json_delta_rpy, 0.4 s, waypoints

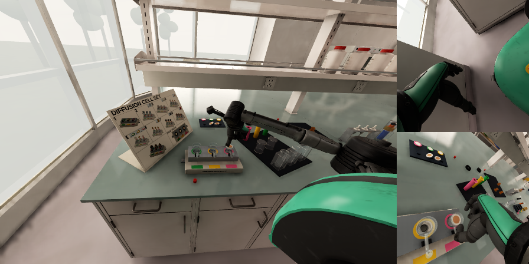R 453 -462 970, 1 0 -100, 39 -92 0, 25, tips 17 19 106, 17 74 107, 6 43 74, -10 41 64, -21 39 58. L 131 312 419, -13 16 -98, -99 7 14, 96, tips 15 12 123, 21 -106 124, 4 -106 125, -13 -107 122, -28 -104 102. Base. Head -32 28. Camera 122 -48 1343, 70 -47 -54, -53 -85 5

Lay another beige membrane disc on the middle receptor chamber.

{"right": {"position": {"x": 0.1, "y": -0.1, "z": 14.0}, "rotation": {"roll": 0.0, "pitch": 0.1, "yaw": 0.0}, "thumb": {"thumb_x": 0.0, "thumb_y": 0.3, "thumb_z": -0.3}, "index": {"index_x": 0.0, "index_y": 0.1, "index_z": -0.2}, "middle": {"middle_x": 0.0, "middle_y": 0.0, "middle_z": 0.2}, "ring": {"ring_x": 0.0, "ring_y": -1.0, "ring_z": 2.3}, "little": {"little_x": 0.0, "little_y": 0.0, "little_z": 1.4}}, "left": {"position": {"x": 0.0, "y": 0.0, "z": -0.1}}, "base": {"forward": -0.1, "left": 0.0, "turn_left": 0.0}}
